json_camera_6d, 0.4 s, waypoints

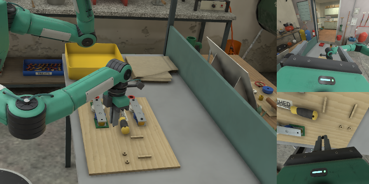R -91 109 1295, -11 88 47, 56 44 -70, 9. L -141 -389 1283, 57 50 -65, -82 39 -43, 110. Camera 1665, 11 -87 -48
{"right": {"position": [-0.091, 0.109, 1.295], "rotation": [0.823, -0.186, 0.536, 0.557, 0.444, -0.702], "gripper": 0.009}, "left": {"position": [-0.141, -0.389, 1.283], "rotation": [-0.033, -0.773, -0.634, -0.819, 0.385, -0.426], "gripper": 0.110}}

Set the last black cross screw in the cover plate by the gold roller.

{"right": {"position": [-0.132, 0.071, 1.366], "rotation": [0.586, -0.331, 0.740, 0.804, 0.355, -0.478], "gripper": 0.000}, "left": {"position": [-0.141, -0.389, 1.284], "rotation": [-0.034, -0.772, -0.634, -0.818, 0.386, -0.426], "gripper": 0.110}}
